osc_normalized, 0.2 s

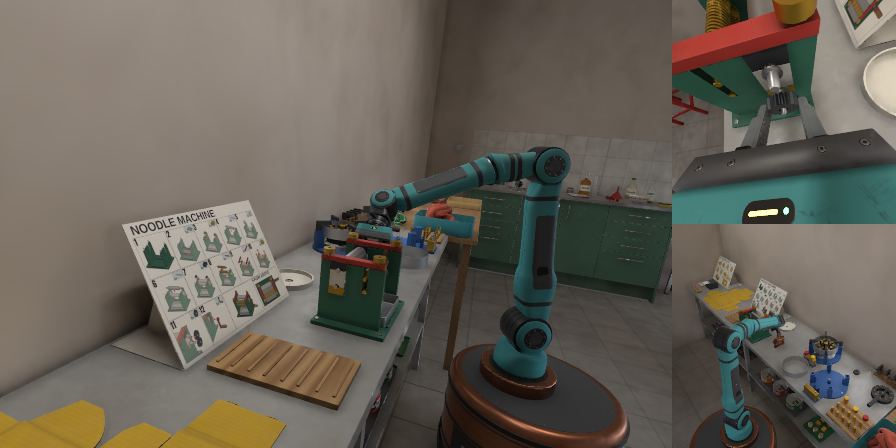R 605 358 107, 4 74 -67, 100 -6 0, 39. Base. Camera 374 1462 455, 28 -94 -21, -95 -31 8

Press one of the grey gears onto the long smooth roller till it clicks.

[0.002, 0.024, -0.002, 0.000, 0.000, 0.000, 0.47, 0.000, 0.000, 0.000]
